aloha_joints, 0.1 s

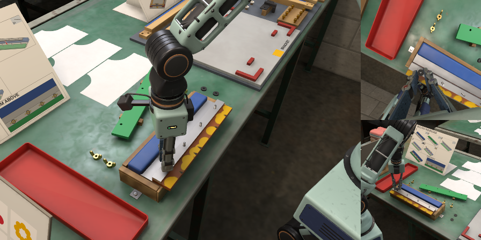R joints 4 40 51 116 -43 46 11, 376 257 917, -1 0 -100, 88 -47 -1, 19. Torso joints 385. Base. Camera 12 571 1520, 51 -49 -70, -65 -75 5
[0.078, 0.694, 0.894, 2.023, -0.758, 0.806, 0.187, 0.14, 0.385, 0.000, 0.000, 0.000]

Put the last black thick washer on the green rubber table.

[0.069, 0.706, 0.898, 1.942, -0.724, 0.865, 0.171, 0.00, 0.385, 0.000, 0.000, 0.000]
